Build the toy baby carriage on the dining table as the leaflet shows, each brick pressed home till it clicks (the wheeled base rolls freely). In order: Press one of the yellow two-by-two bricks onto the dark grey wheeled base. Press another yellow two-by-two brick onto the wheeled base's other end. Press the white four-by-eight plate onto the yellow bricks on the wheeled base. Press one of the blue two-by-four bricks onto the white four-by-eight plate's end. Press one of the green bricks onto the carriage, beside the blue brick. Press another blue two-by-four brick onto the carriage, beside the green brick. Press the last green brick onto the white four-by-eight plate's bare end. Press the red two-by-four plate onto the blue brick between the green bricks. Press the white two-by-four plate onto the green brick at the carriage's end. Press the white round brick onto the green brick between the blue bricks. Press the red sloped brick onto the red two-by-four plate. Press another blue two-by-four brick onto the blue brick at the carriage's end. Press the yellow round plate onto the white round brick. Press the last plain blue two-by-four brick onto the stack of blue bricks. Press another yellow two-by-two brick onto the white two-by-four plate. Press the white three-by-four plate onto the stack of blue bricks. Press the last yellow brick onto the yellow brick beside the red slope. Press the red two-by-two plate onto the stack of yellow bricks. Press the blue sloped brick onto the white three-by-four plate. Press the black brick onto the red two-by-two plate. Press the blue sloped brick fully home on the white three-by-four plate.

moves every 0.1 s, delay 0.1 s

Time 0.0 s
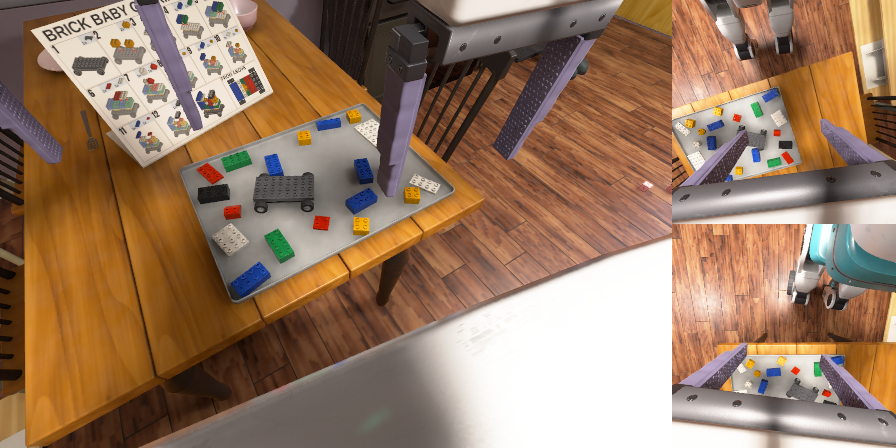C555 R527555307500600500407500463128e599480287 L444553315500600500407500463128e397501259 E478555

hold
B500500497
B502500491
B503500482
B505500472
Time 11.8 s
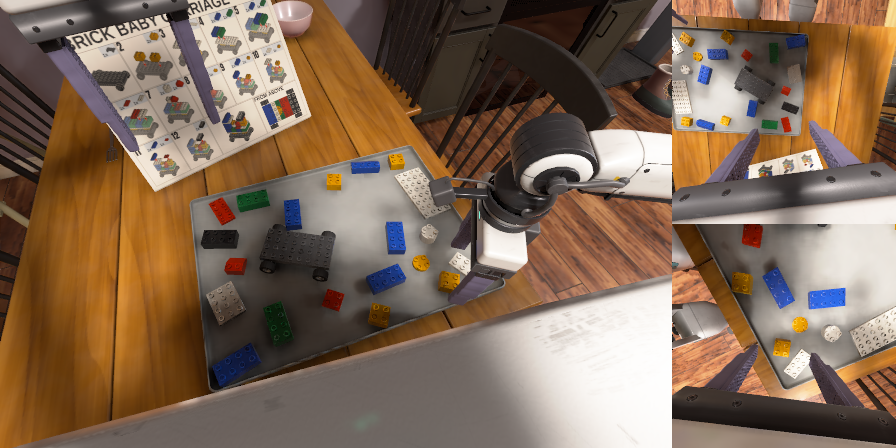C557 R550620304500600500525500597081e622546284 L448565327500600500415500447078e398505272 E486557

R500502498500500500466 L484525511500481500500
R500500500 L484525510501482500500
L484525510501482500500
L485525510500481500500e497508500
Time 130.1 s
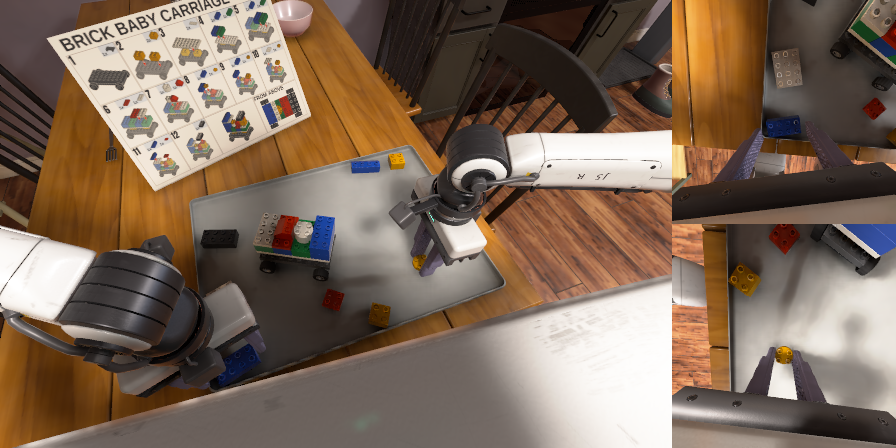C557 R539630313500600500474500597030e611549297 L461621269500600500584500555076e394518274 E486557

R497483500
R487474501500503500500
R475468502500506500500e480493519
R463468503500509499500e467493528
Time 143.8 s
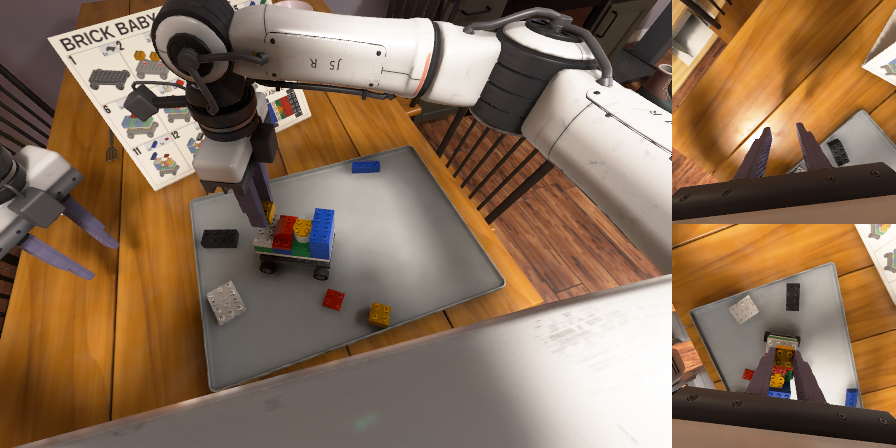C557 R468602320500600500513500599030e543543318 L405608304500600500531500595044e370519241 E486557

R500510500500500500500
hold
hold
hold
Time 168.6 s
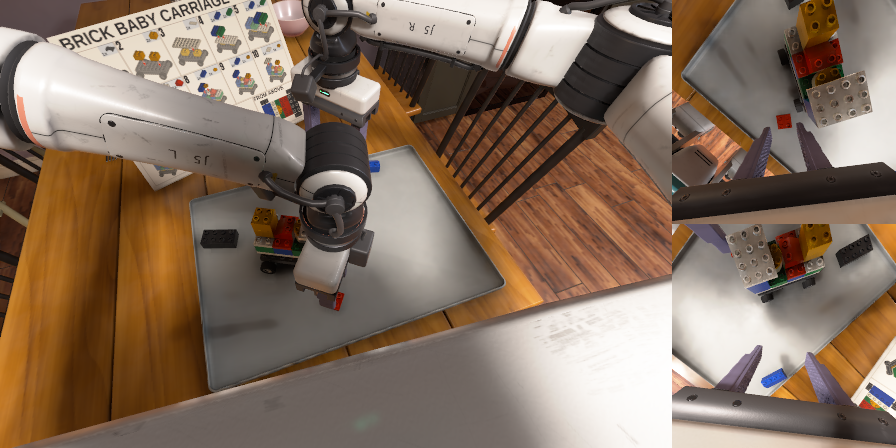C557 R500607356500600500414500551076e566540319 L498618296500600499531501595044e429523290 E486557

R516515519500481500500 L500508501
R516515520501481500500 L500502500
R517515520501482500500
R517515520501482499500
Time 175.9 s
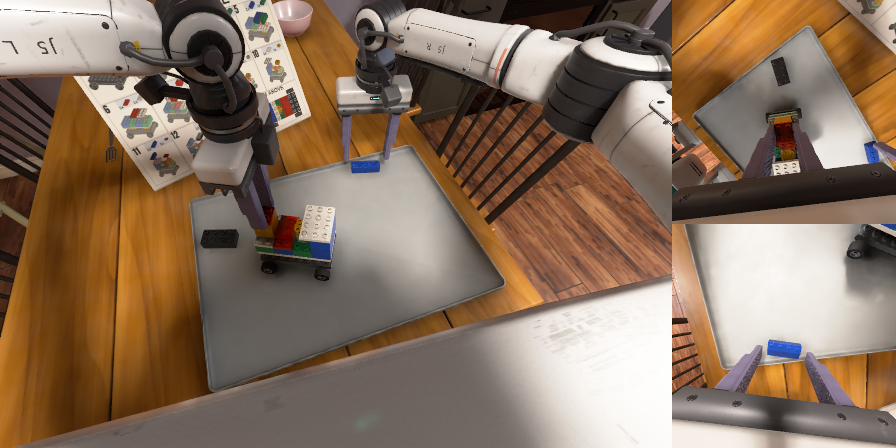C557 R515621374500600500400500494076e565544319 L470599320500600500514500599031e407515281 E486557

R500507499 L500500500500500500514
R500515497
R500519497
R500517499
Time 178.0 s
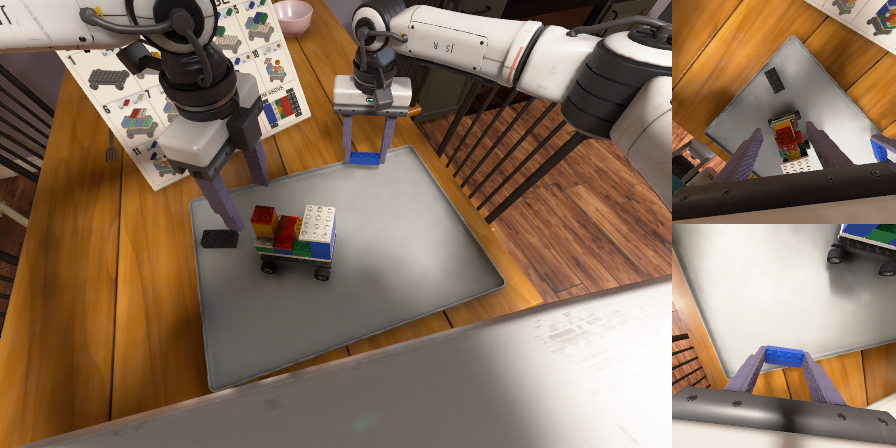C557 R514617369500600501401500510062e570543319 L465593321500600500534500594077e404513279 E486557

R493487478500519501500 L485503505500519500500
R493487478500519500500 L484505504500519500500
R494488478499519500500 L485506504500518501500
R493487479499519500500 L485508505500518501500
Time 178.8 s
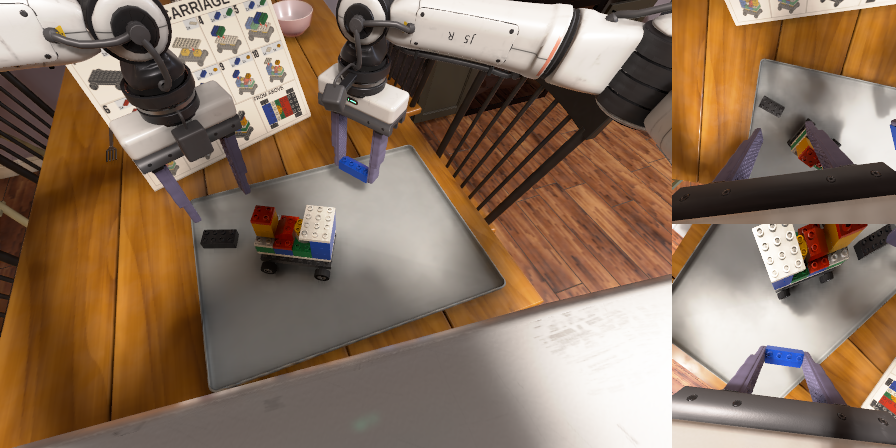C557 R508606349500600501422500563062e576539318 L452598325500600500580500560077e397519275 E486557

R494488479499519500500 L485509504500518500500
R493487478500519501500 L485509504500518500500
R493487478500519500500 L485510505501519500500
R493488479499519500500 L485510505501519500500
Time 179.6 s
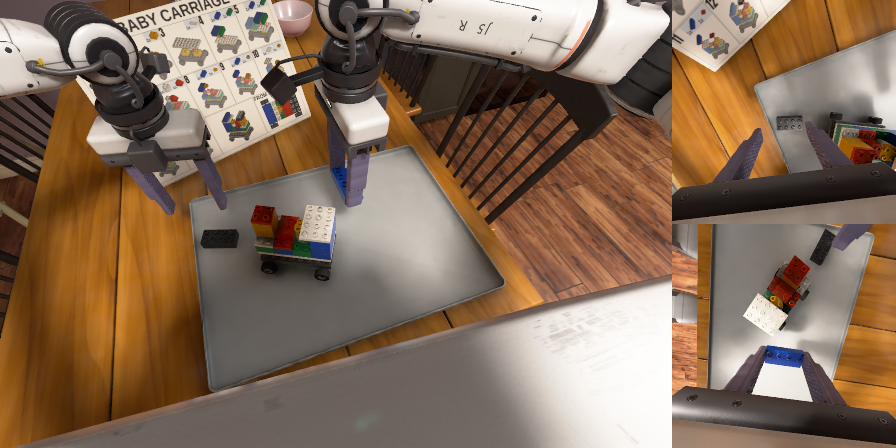C557 R502596331500600501469499595062e576536318 L438606329500600500600500509077e391525272 E486557

R493498479499519500500
R494500479500519500500 L500500500
R494501479500518500500
R495504483499515500500
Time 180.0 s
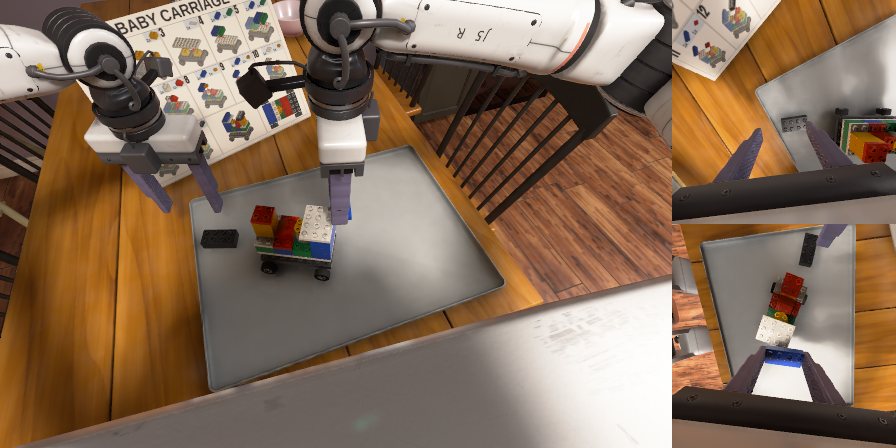C557 R499594321500600501497499600062e573536319 L437607330500600500600500501077e391526272 E486557

R496507488499510500500
R498506494500505501500
hold
R500500500
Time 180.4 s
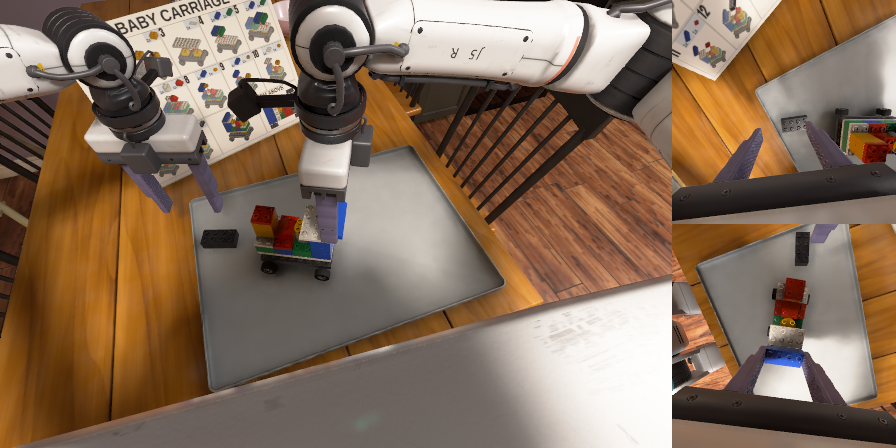C557 R497596316500600500513500599062e572538319 L437607330500600500600500501077e391526272 E486557

hold
R499500500
R495501501
R490501502
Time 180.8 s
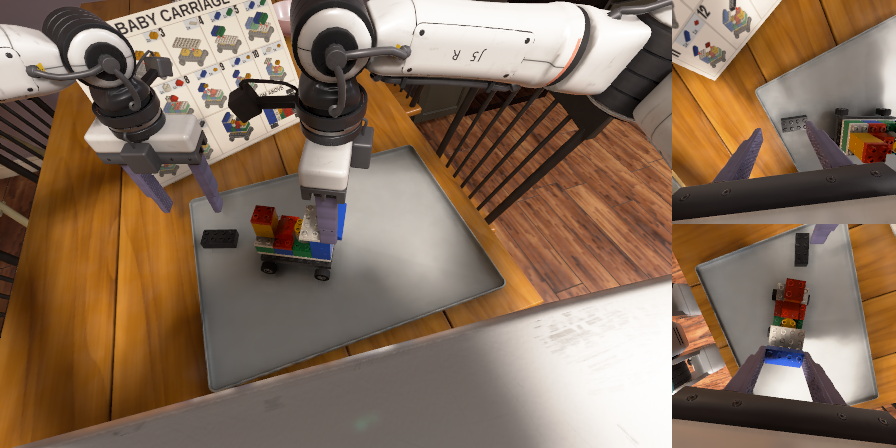C557 R496597316500600500513500599062e571538319 L437607330500600500600500501077e391526272 E486557

R489502502500500499500
R492502502
R496501501
R498501500
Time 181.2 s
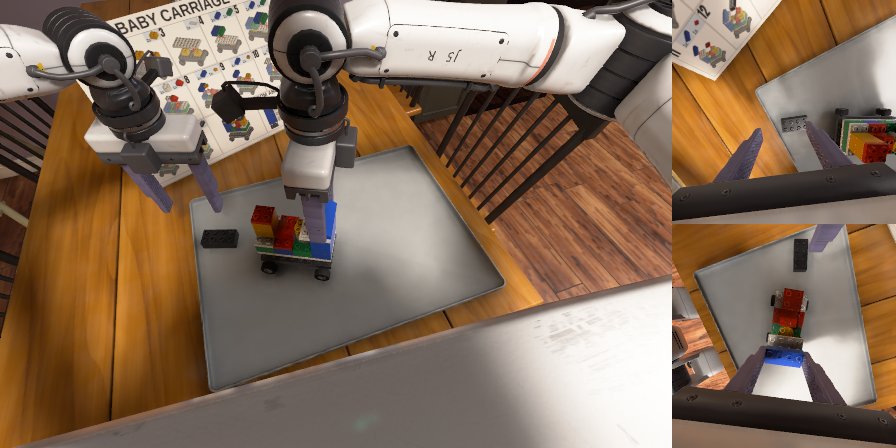C557 R493597317501600500513500599062e568538319 L437607330500600500600500501077e391525272 E486557

R499502500
R500503500
R500503500
R500505500
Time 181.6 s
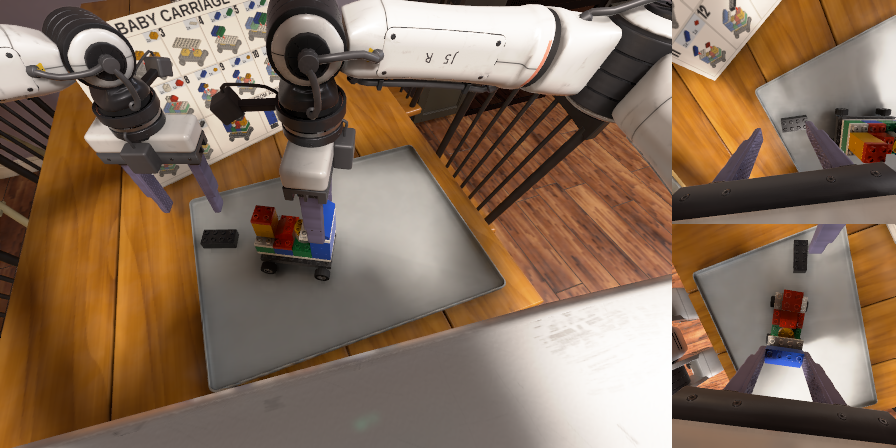C557 R493598317500600500513500599062e567538319 L437607330500600500600500501077e391526272 E486557

R500508500
R501511499499500500500
R501512499
R502514499499500499500
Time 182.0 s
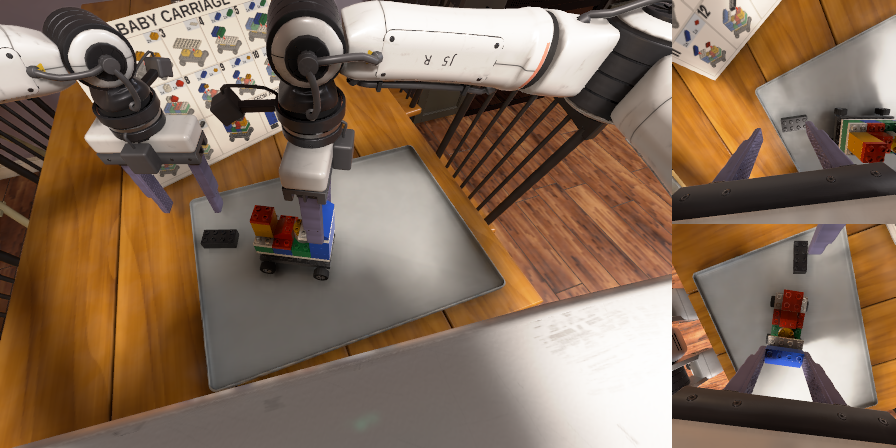C557 R492599317500600500513500599062e567539320 L437607330500600500600500501077e391526272 E486557

R502513499
R502512499
R502508499
R501504500500500500500
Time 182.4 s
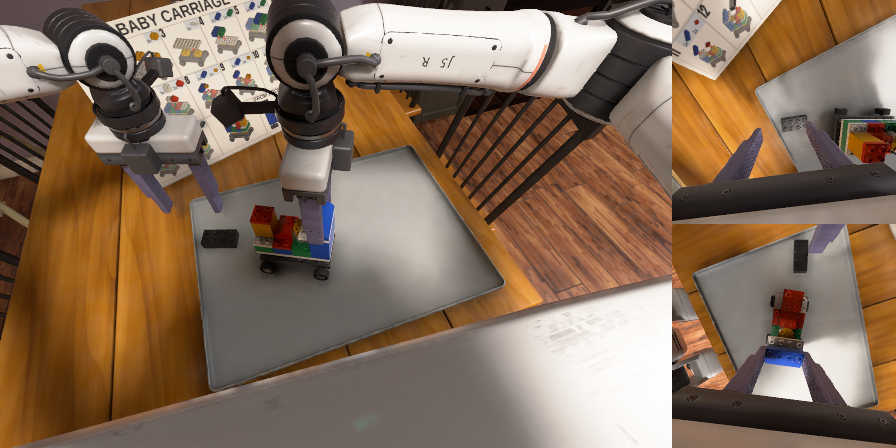C557 R492599317500600500513500599062e567539320 L437607330500600500600500501077e391526272 E486557

R501503500
hold
hold
hold
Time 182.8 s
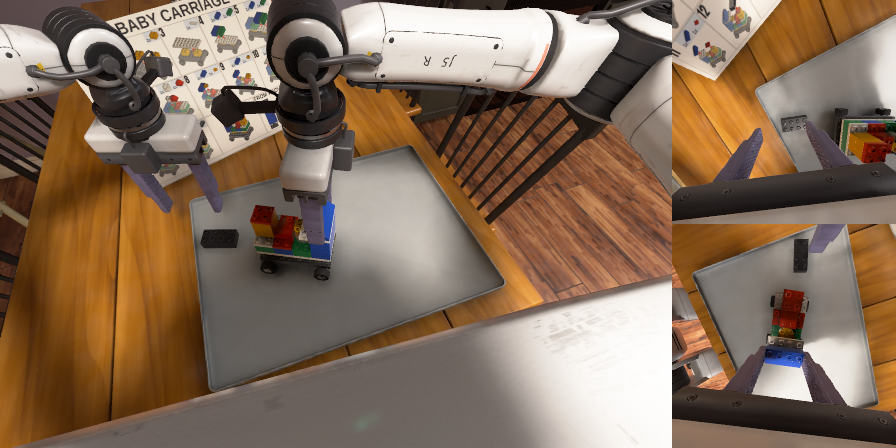C557 R493599317500600500513500599062e567539319 L437607330500600500600500501077e391526272 E486557

hold
hold
R500500500
hold
hold
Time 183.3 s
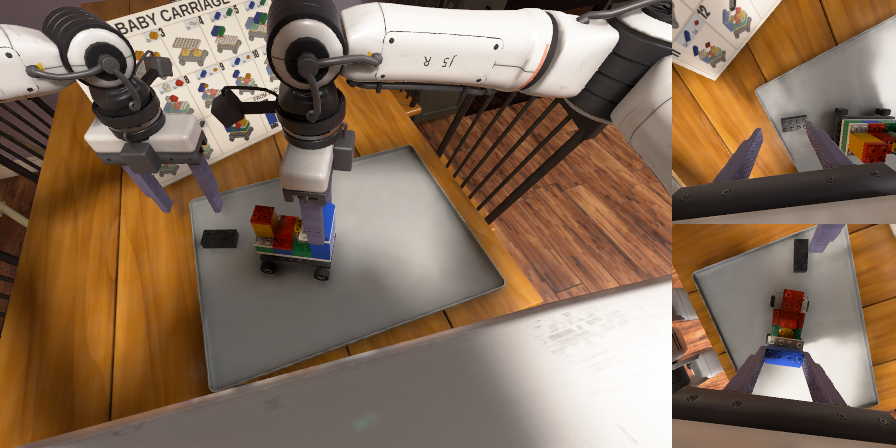C557 R493599317500600500513500599062e567539319 L437607330500600500600500501077e391525272 E486557

hold
R500500500500500500514
hold
hold
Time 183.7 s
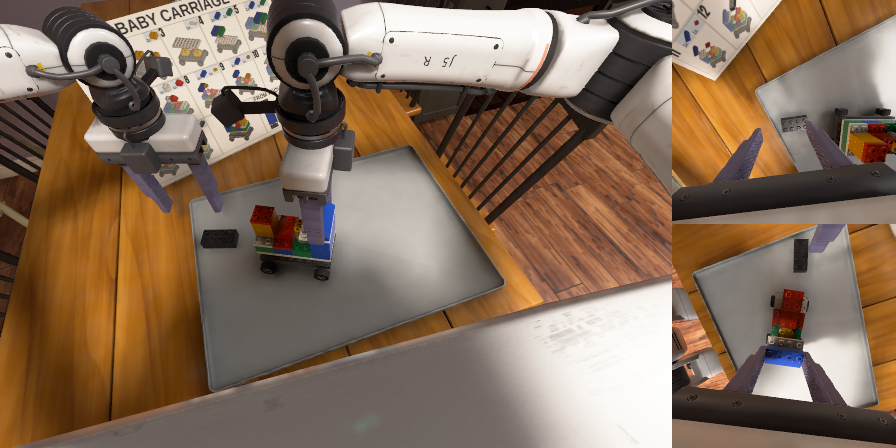C557 R493599317500600500513500599073e567539319 L437607330500600500600500501077e391525272 E486557

hold
hold
R500496500
R500489500
R501480500 L502505499
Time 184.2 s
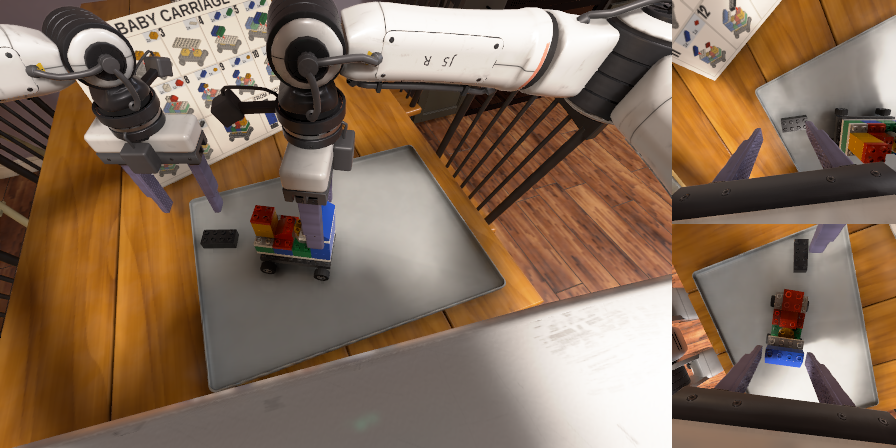C557 R493598317500600500513500599076e567538319 L437607330500600500600500501077e391525272 E486557

R503473500 L505512497
R515476502 L509522494500500499500
R530485505 L512529492
R538501508 L512527492
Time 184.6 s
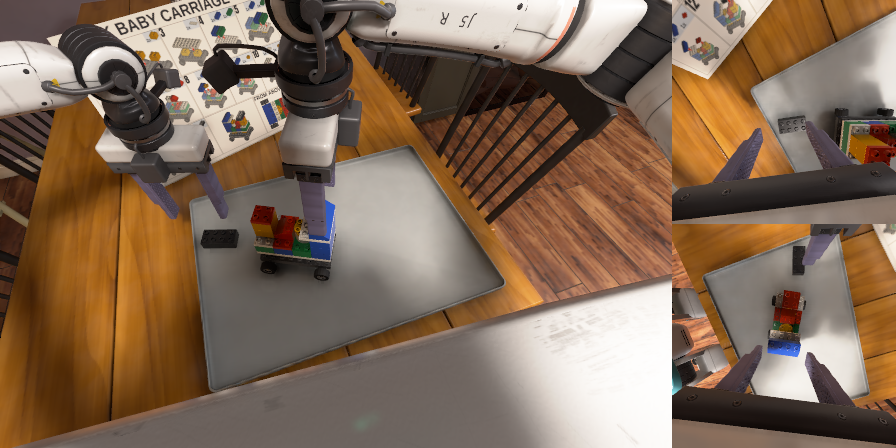C557 R497588317500600500514500599076e573533319 L439614328500600500600500501077e392530273 E486557

R540517508500500500500 L509519494
R538528507 L505511497
R536532506
R534531506
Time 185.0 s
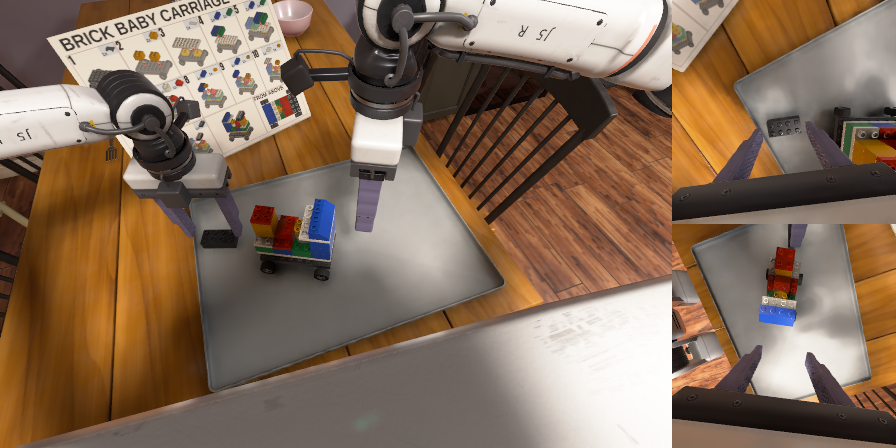C557 R512594320500600500514500599076e586537315 L442621326500600500600500501077e392532274 E486557

R531528506
R523521504
R516515503
R508508502
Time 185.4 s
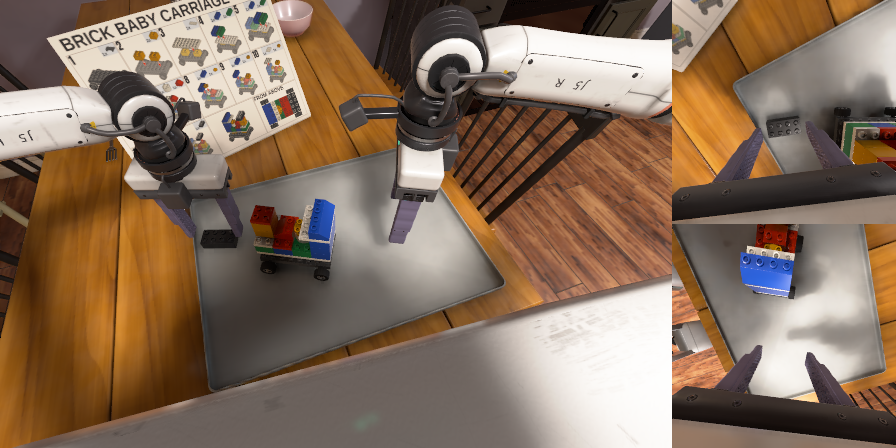C557 R525605322500600500514500599076e599542308 L442621326500600500600500501077e392532274 E486557

hold
R500500500
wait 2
L500504499
L500509499
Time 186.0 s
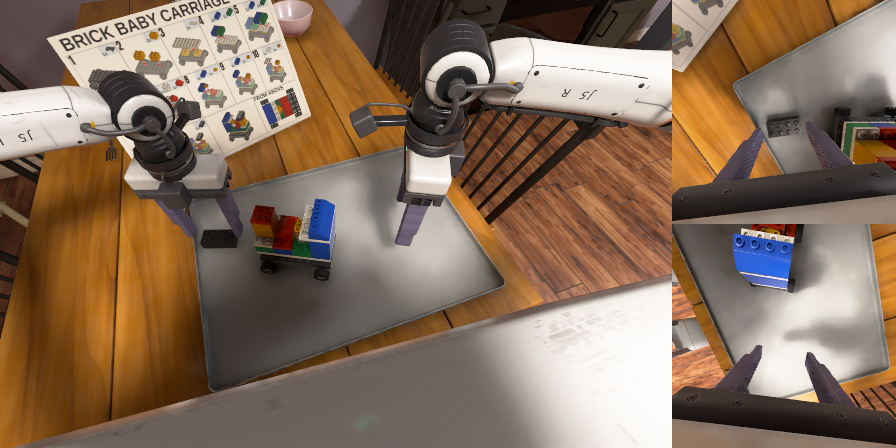C557 R527608323500600500514500599076e601542307 L443621326500600500600500501077e392532274 E486557

L500512500
L500512500
L500508500500501501500
hold
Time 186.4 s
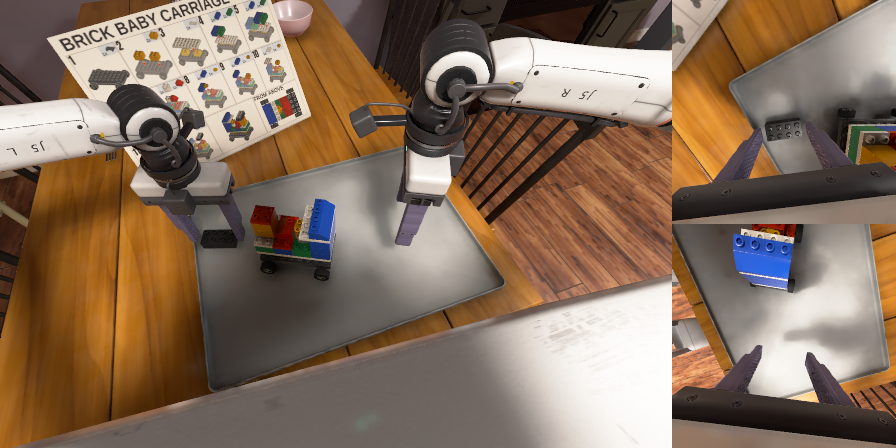C557 R527608323500600500514500599076e600542307 L443626325500600500600500501077e393535274 E486557

L499501500500500500500
L499500500500500500460
L500500500500500500460
L501500500500500500460
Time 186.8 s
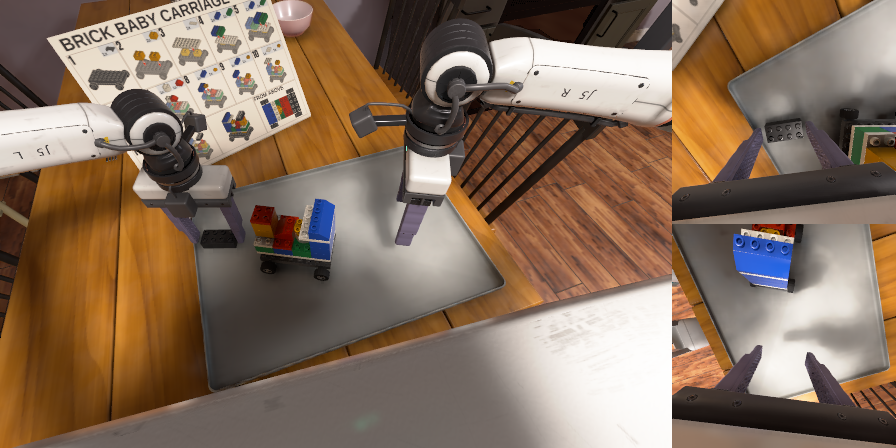C557 R527607323500600500514500599076e601542307 L442627326500600500600500500077e393535274 E486557

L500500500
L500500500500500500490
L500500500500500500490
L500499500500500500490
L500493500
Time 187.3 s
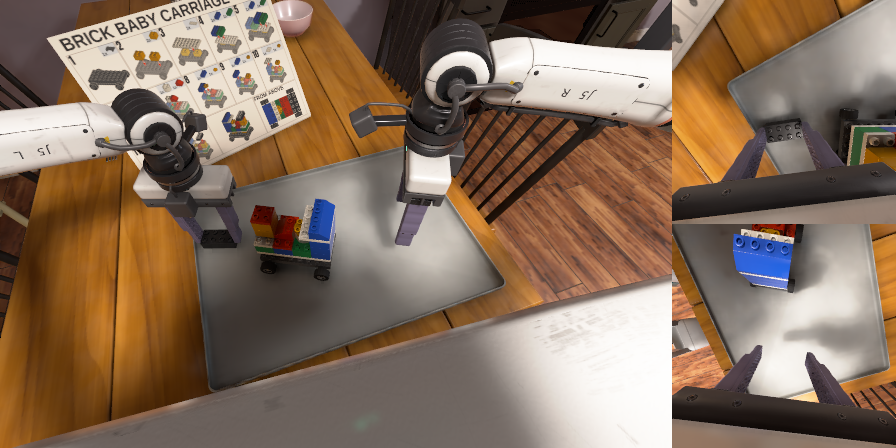C557 R527608323500600500514500599076e600542307 L442627326500600500600500500062e393535274 E486557

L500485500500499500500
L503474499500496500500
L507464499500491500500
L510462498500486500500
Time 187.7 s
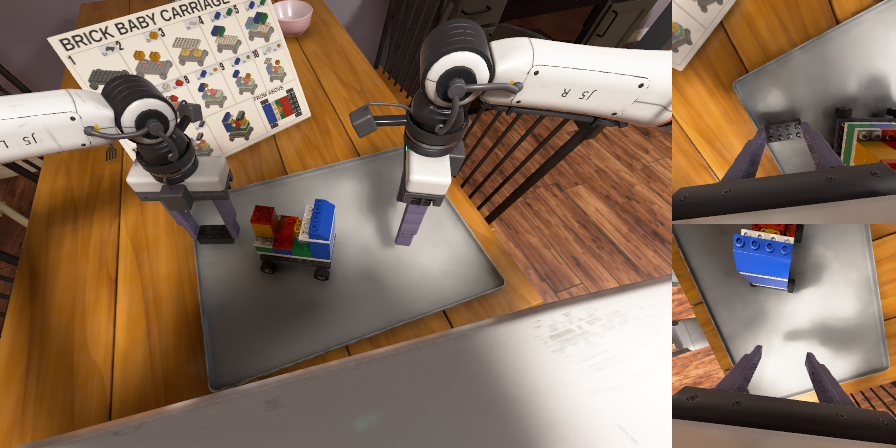C557 R527608323500600500514500599076e600542307 L443620325500600500600500503063e392532274 E486557

L513465497500483500500
L514466497500482500500e506481503
L515466497499482500500e508478503
L514469497499482500500
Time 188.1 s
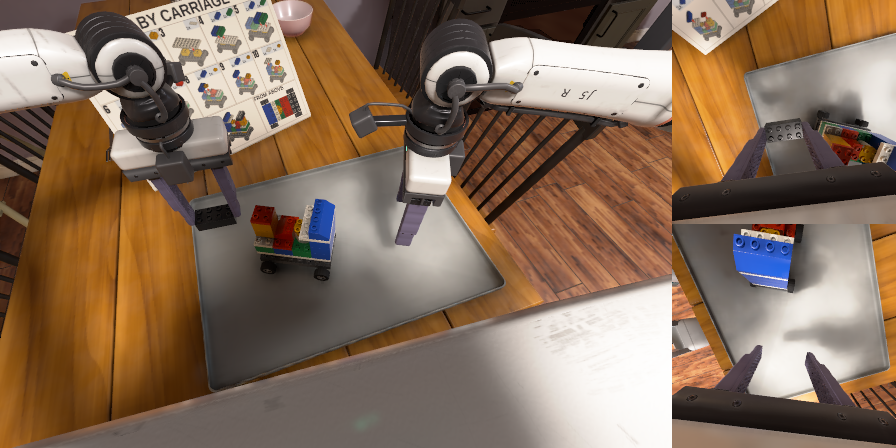C557 R527608323500600500514500599076e600542307 L448605324500600501596500527062e394524274 E486557

L514473497500482500500
L514480497500482500500
L514487497500482500500
L514492497500481499500
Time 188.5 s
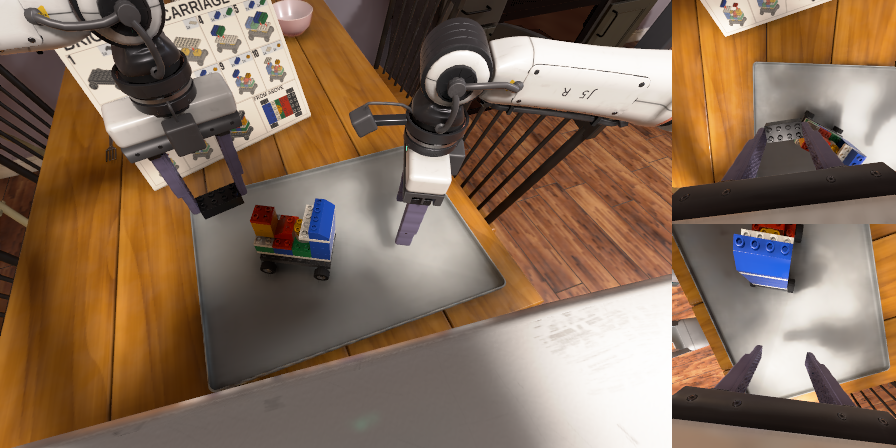C557 R527607323500600500514500599076e600542307 L455592323499600500584500555062e398516276 E486557

L514495497500481499500
L514498497500482500500
L514499498500482500500
L514500497500482500500
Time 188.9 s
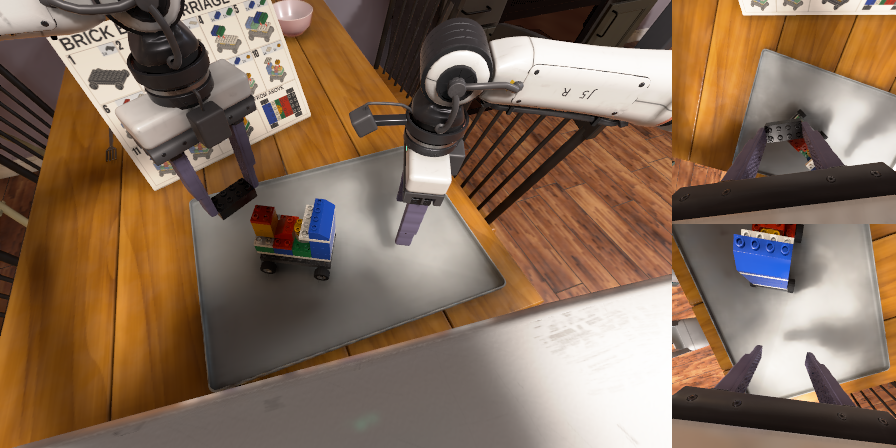C557 R527607323500600500514500599076e600542307 L460590322500600500568500574062e400514277 E486557

L514500497500482500500
L514500497500481500500
L514500497500481500500
L514500497500482499500
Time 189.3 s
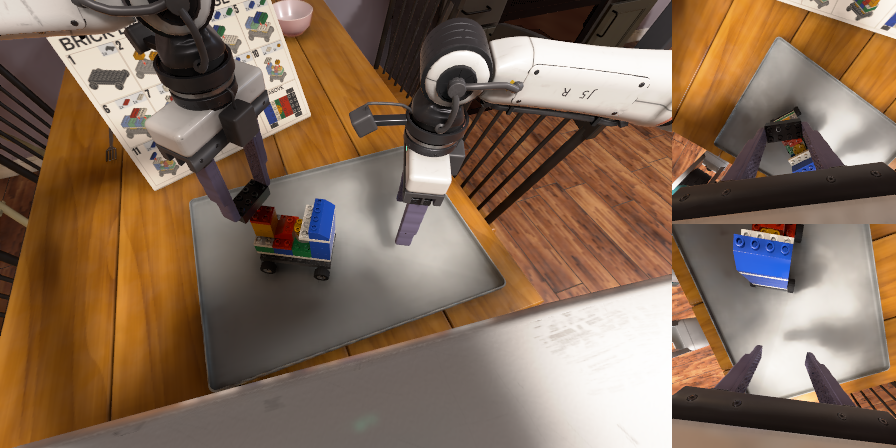C557 R527607323500600500514500599076e600542307 L467590320500600500544500590062e405513279 E486557

L514500497500482499500
L512503498500484500500
L509507499500488500500
L504507499500494500500
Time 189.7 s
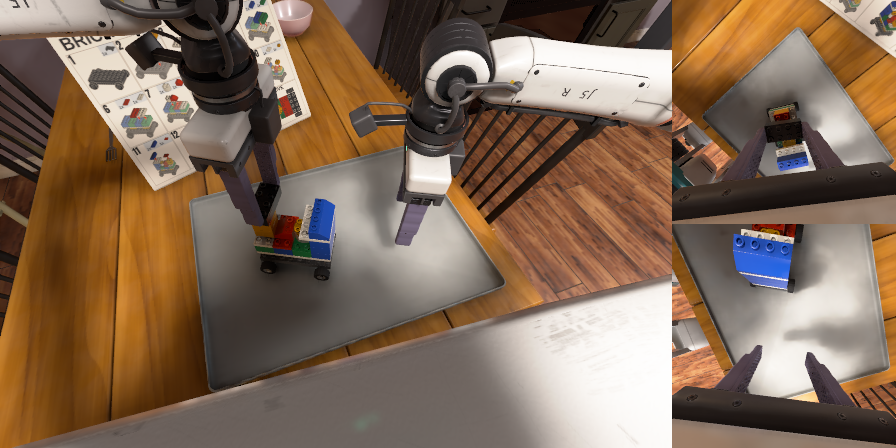C557 R527607323500600500514500599076e600542307 L472590319500600500519500598062e409512281 E486557

L501503499500498500500
hold
hold
L496501501
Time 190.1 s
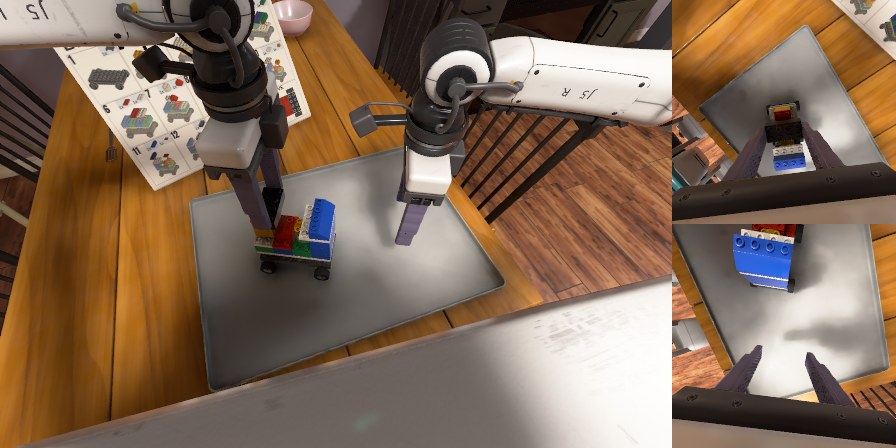C557 R527607323500600500514500599076e600542307 L474592319500600500513500599062e409513282 E486557

L491501502
L491502501
L493502501
L496501501
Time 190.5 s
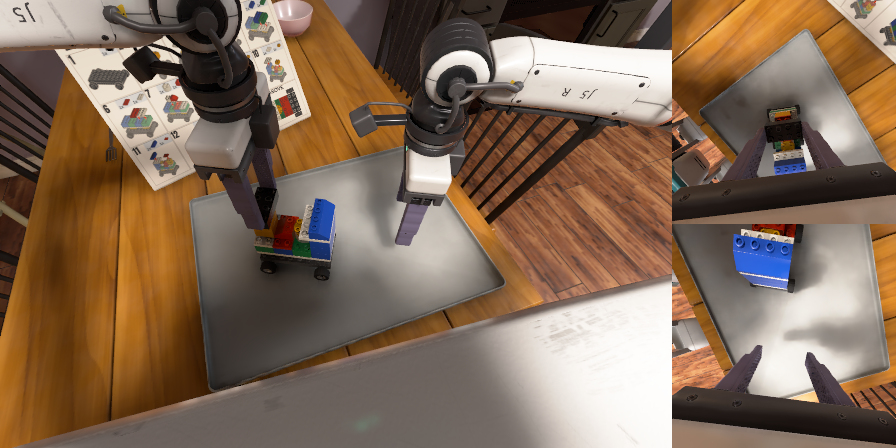C557 R527607323500600500514500599076e601542307 L471593319500600500513500599062e407513281 E486557

L498501500
L499502500
L500503500
L500503500
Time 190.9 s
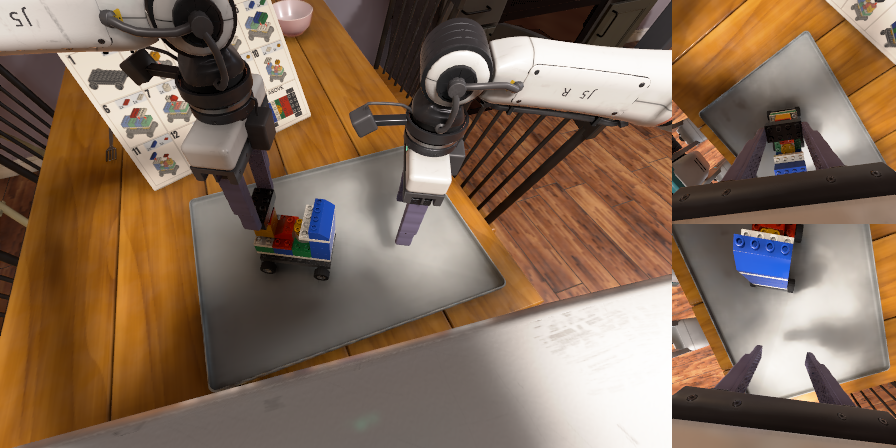C557 R527607323500600500514500599076e600542307 L470593320500600500513500599062e407513280 E486557

L500504500
L500505500499500500500
L500507500
L500508499
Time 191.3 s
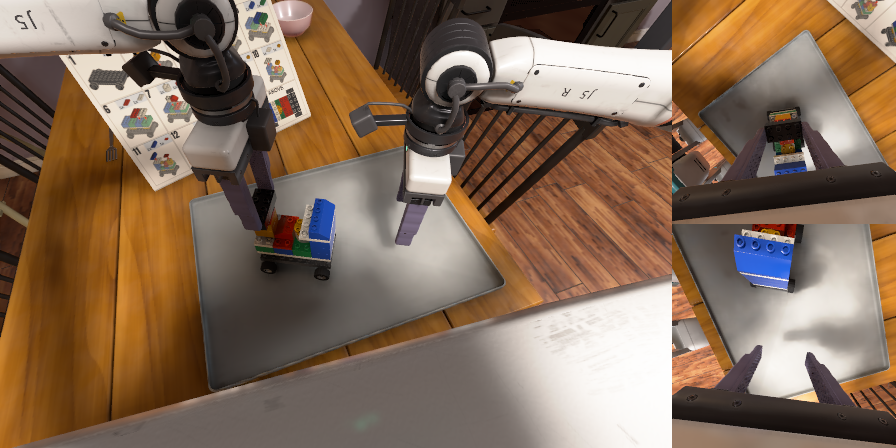C557 R527607323500600500514500599076e600542307 L470594320500600500514500599062e407514281 E486557

L499509499
hold
hold
L499505500
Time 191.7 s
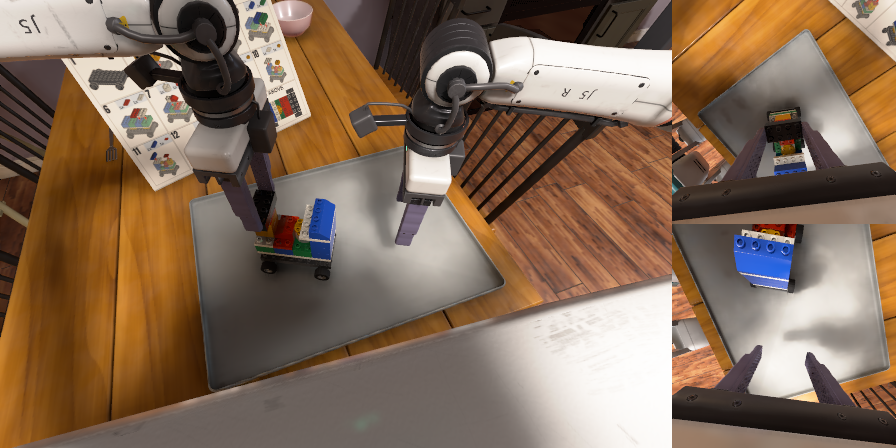C557 R527607323500600500514500599076e600542307 L470595320500600500514500599062e407514281 E486557

L499502500
L499502500500499500500
hold
hold
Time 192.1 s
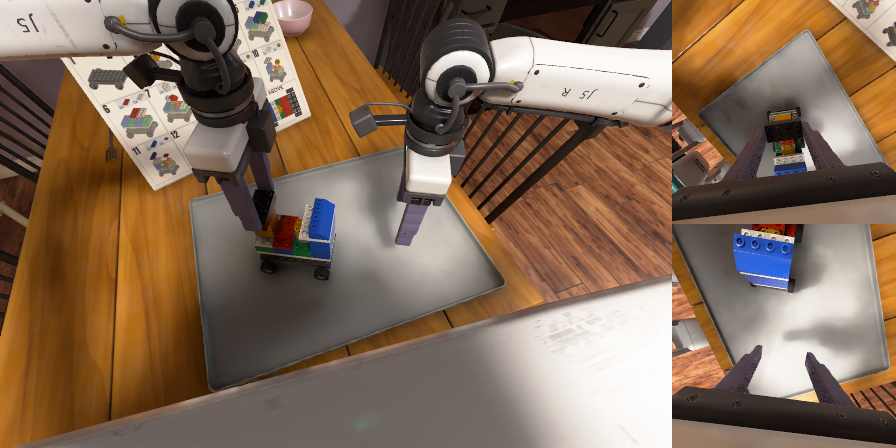C557 R527607323500600500514500599076e600542307 L470594320500600500513500599062e407514281 E486557

hold
R500500500 L500500500500500500500
hold
hold
hold
L500500500500500500514
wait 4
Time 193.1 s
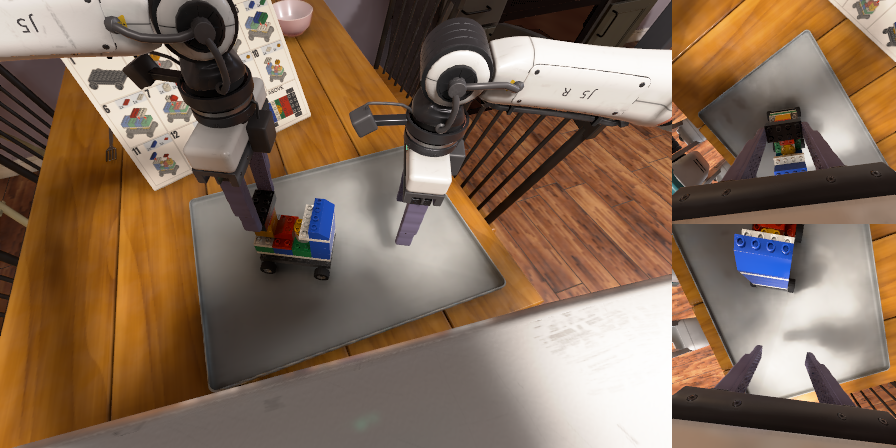C557 R527607323500600500514500599076e600542307 L470594320500600500514500599062e407514281 E486557

hold
R500500500500500500461 L500500500500500500514
R494496499 L499494500
R487491498 L497487499
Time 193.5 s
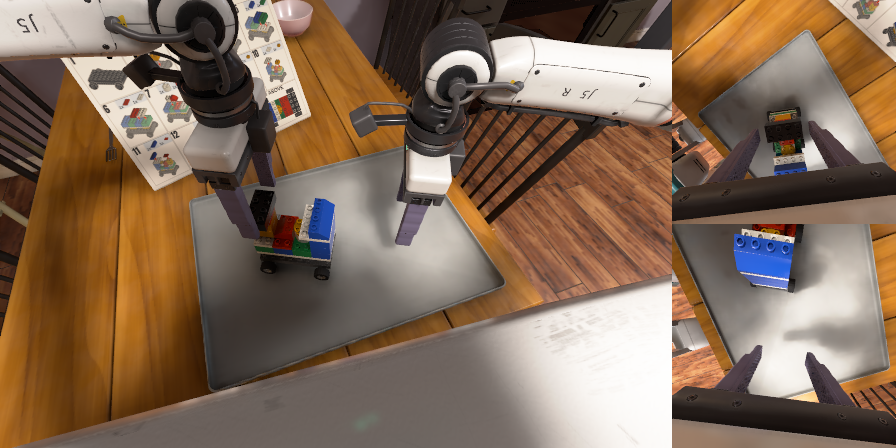C557 R527607323500600500514500599076e601542307 L470594320500600500513500599090e407514281 E486557

R476484496 L484483494
R467477494 L469482488
R459472493 L457485483
R456470493 L452489481
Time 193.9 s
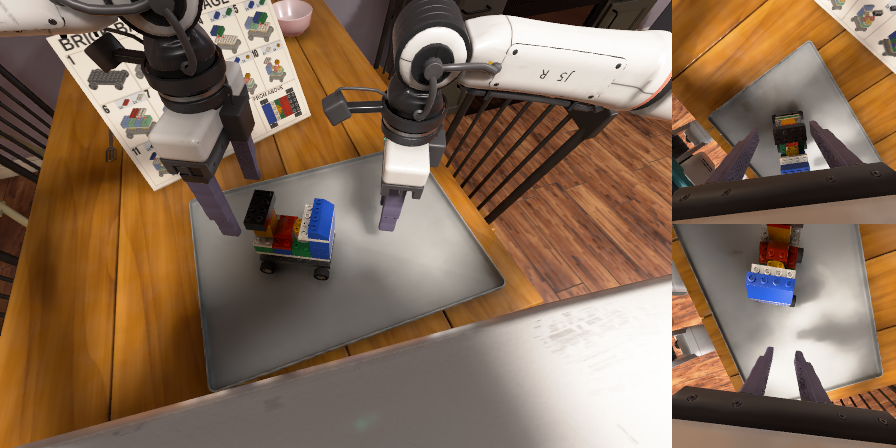C557 R517601321500600500514500599037e591541312 L463588317500600500513500599090e400511276 E486557

R455477492 L452491481
R456486492 L455492482
R464494494 L464494486
R476500496 L475496491
